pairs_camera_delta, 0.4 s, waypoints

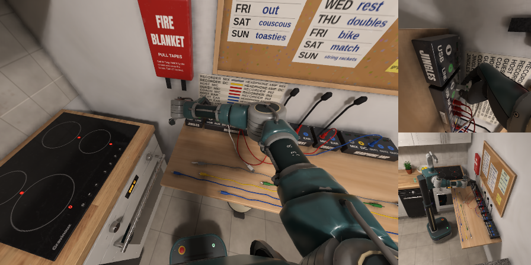R 56 -96 754, 77 37 52, -5 -77 63, 2, tips 13 36 124, 16 60 125, 7 45 63, -10 43 57, -22 41 51. Base. Head -7 52. Camera 1536, 0 -62 -79

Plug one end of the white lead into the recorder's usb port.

position x=-1 y=+1 z=+1 rotation rx=+0.1 ry=+0.0 rz=+0.0 grip=-2 thumb thumb_x=+5 thumb_y=+29 thumb_z=-14 index index_x=+5 index_y=-29 index_z=-14 middle middle_x=+0 middle_y=+0 middle_z=-1 ring ring_x=+0 ring_y=+0 ring_z=-1 little little_x=+0 little_y=+1 little_z=-1
